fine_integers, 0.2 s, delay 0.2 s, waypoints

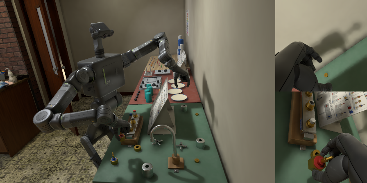R 332 -262 133, 0 -1 -100, 5 100 -1, 18, tips 15 24 124, 15 68 125, 6 44 63, -10 42 56, -22 41 51. L 498 201 293, 0 0 -100, -92 -40 0, 35, tips 15 -13 125, 15 -81 126, 6 -43 74, -10 -40 66, -21 -39 59. Base. Camera 978 -911 747, -57 74 -36, 81 57 -11
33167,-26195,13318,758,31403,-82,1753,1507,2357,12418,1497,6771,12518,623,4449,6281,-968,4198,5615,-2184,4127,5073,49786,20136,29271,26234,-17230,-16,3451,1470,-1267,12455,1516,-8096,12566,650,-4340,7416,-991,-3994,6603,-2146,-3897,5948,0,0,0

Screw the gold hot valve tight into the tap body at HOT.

28956,-16617,14466,-988,31372,39,255,1700,4359,11899,1781,4894,11930,624,4452,6273,-976,4214,5595,-2153,4130,5069,49818,20103,29256,26254,-17177,54,3471,1476,-1244,12454,1518,-8112,12566,648,-4340,7426,-996,-3986,6563,-2135,-3913,5996,-3,3,8
